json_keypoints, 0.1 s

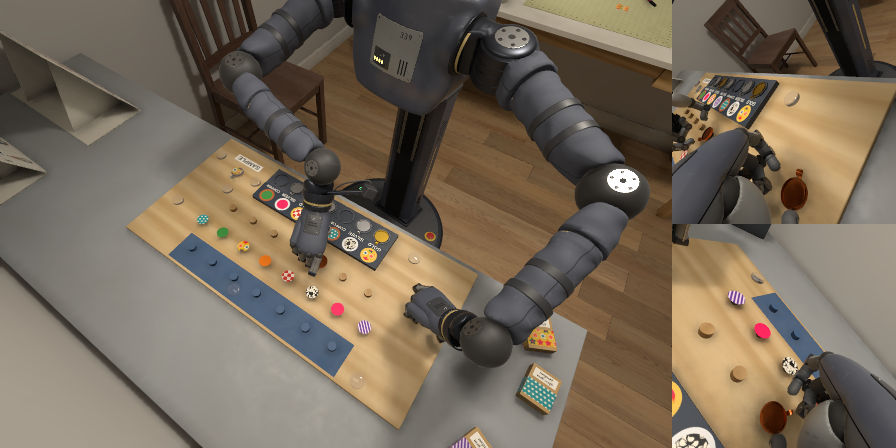R 529 141 854, 0 0 -100, 88 48 0, 27, tips 16 18 107, 16 76 108, 6 43 74, -10 40 66, -21 39 60. L 473 402 844, 0 0 -100, 39 92 0, 27, tips 16 -18 107, 16 -76 108, 6 -43 74, -10 -40 66, -21 -39 59. Base. Camera 785 421 1582, -41 -36 -84, -67 74 1
{"right": {"points": [528.9, 141.6, 974.1, 508.2, 130.1, 854.2, 549.4, 152.4, 854.1], "thumb": [15.9, 17.7, 106.7], "index": [16.1, 75.8, 107.8], "middle": [6.4, 43.2, 74.0], "ring": [-9.9, 40.0, 66.0], "little": [-21.5, 39.1, 59.7]}, "left": {"points": [473.0, 402.7, 963.9, 482.5, 424.1, 843.9, 464.3, 380.6, 843.9], "thumb": [16.0, -17.5, 106.8], "index": [16.1, -75.9, 107.9], "middle": [6.3, -43.4, 74.2], "ring": [-9.8, -40.1, 66.1], "little": [-21.3, -38.8, 59.3]}, "base": [0.0, 0.0, 0.000]}

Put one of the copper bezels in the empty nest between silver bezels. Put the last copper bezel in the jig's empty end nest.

{"right": {"points": [529.0, 140.8, 960.9, 508.1, 129.2, 841.0, 549.6, 151.7, 840.8], "thumb": [16.3, 17.3, 106.5], "index": [16.2, 76.0, 107.5], "middle": [6.4, 43.3, 73.7], "ring": [-9.9, 40.0, 66.2], "little": [-21.1, 39.2, 59.2]}, "left": {"points": [473.2, 402.9, 950.7, 482.7, 424.4, 830.6, 464.4, 380.8, 830.7], "thumb": [15.9, -16.9, 106.6], "index": [15.9, -75.9, 108.0], "middle": [6.3, -43.5, 74.0], "ring": [-9.9, -40.2, 65.5], "little": [-21.0, -38.9, 59.0]}}
